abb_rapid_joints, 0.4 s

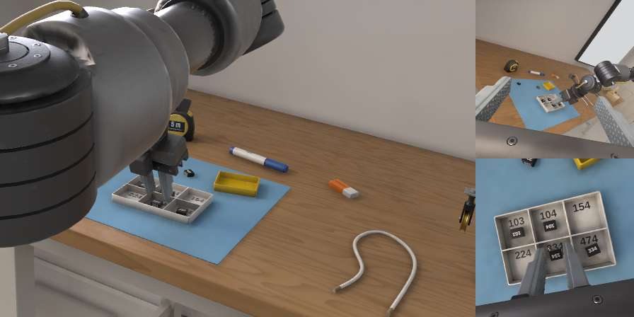R joints 96 2 -121 73 -56 -7 -16, 663 -68 34, 38 -1 -92, -1 -100 0, 23. L joints 13 46 24 125 -62 8 -89, 508 321 288, 67 -74 -7, -69 -66 31, 110. Torso joints 746. Camera -209 -501 536, 87 29 -41, 36 -92 11
T_ROB_R: MoveAbsJ [95.7,2.1,-121.0,72.9,-55.8,-7.4,-16.1], vmax, fine, tool0;
T_ROB_R: g_MoveTo 22.7;
T_ROB_L: MoveAbsJ [12.7,45.7,24.5,124.8,-61.9,7.7,-88.8], vmax, fine, tool0;
T_ROB_L: g_MoveTo 110.0;
Set_torso [745.8];

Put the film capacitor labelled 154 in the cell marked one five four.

T_ROB_R: MoveAbsJ [95.0,2.0,-121.3,72.7,-55.3,-7.8,-16.2], vmax, fine, tool0;
